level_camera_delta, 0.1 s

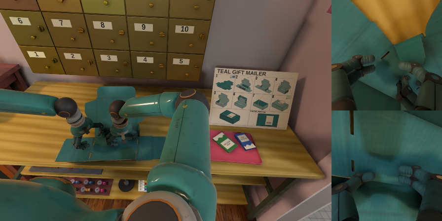R -179 647 500, -8 99 12, -92 -3 -39, 46, tips 0 -32 130, 12 31 130, -12 31 131. L -310 623 488, 11 98 17, 65 -20 73, 46, tips 0 32 130, 12 -31 131, -12 -31 131. Base. Camera 651, 3 66 75, 100 -4 0

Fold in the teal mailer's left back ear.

R501510499500500500502t500501502i500504504m500500500 L477494487495498495501t500500500i500500500m500500500 B500500500
